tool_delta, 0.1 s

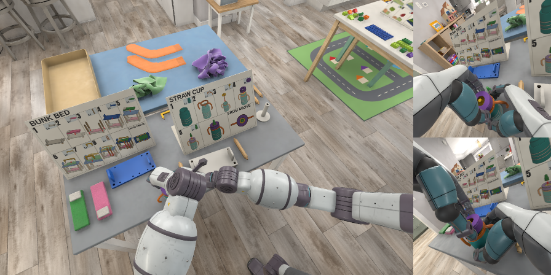R -144 846 259, -72 50 -48, -55 1 83, 53, tips 22 19 153, 29 91 155, 7 92 155. L -143 778 257, 0 100 0, 90 0 -44, 49, tips 20 -23 153, 30 -92 154, 6 -92 154. Camera 896, 1 85 53, 100 -1 0

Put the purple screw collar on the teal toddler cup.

R500500500500500500485t502527495i500484497m500490498 L501500501500500502485t504474494i500517497m500508498
